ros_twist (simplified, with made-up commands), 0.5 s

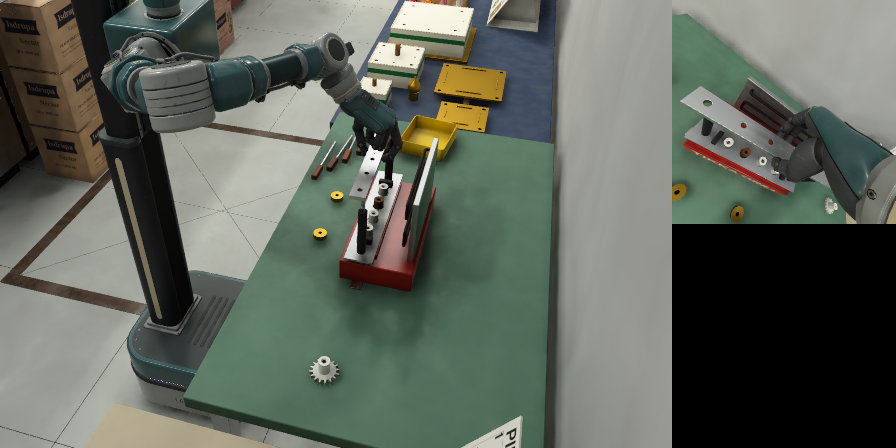R 532 -97 219, 0 -1 -100, 100 -1 0, 26, tips 15 26 124, 24 67 125, 6 68 125, -10 42 56, -22 42 51. Base. Camera 733 -1131 918, -20 74 -65, 96 27 1

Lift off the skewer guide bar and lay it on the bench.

twist: {linear: {x: -0.142, y: 0.037, z: -0.191}, angular: {x: 0.00, y: 0.00, z: 0.00}}
gripper: {position: 0.011}
thumb: {thumb_x: 0.000, thumb_y: 0.000, thumb_z: 0.000}
index: {index_x: 0.000, index_y: 0.000, index_z: 0.000}
middle: {middle_x: 0.000, middle_y: 0.000, middle_z: 0.000}
ring: {ring_x: 0.000, ring_y: 0.000, ring_z: 0.000}
little: {little_x: 0.000, little_y: 0.000, little_z: 0.000}
cmd_vel: {linear: {x: 0.000, y: 0.000}, angular: {z: 0.000}}
